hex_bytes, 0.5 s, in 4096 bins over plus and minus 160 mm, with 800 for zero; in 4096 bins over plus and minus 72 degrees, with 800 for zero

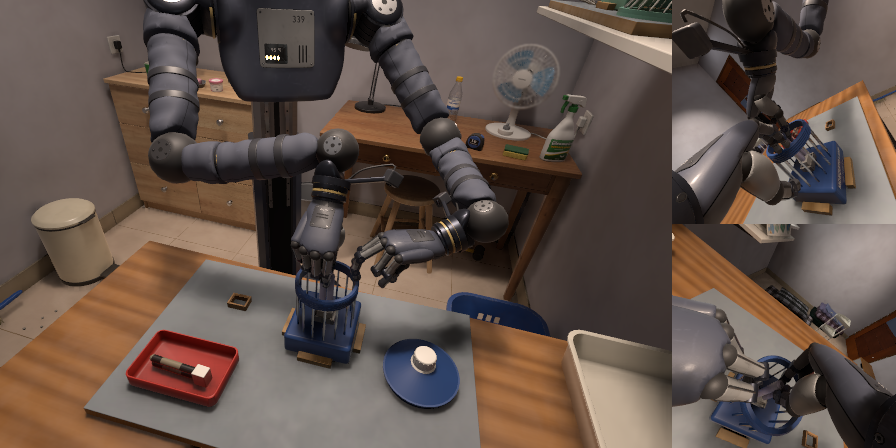R 11 449 479, 3 100 1, -26 2 -96, 0, tips 15 36 124, 16 54 126, 6 45 64, -10 43 57, -22 41 51. L 92 458 499, -49 86 -12, 84 51 18, 47, tips 15 -16 124, 24 -78 125, 6 -78 125, -10 -41 66, -21 -39 59. Base. Camera 614, 4 57 82, 100 -6 0

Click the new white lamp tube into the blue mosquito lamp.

7FD80C8BD800800800FFF8118927B582076F7A58008037EF800800800800800800800800800800800800A968008008007F27F3801800800800800800800800800800800800800
